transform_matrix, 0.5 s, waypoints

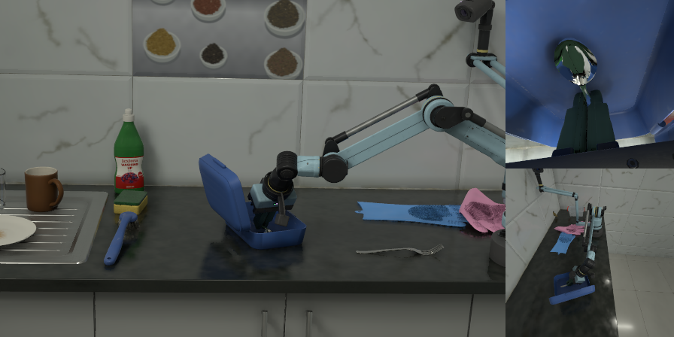R 579 -163 883, 20 -55 -81, 94 34 0, 5. Camera 727 1696 1565, -6 -96 -28, -100 6 3
matrix: -0.271 0.942 0.200 0.579 0.761 0.337 -0.554 -0.163 -0.589 0.002 -0.808 0.883; gripper: 0.005

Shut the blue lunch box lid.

gripper: 0.070
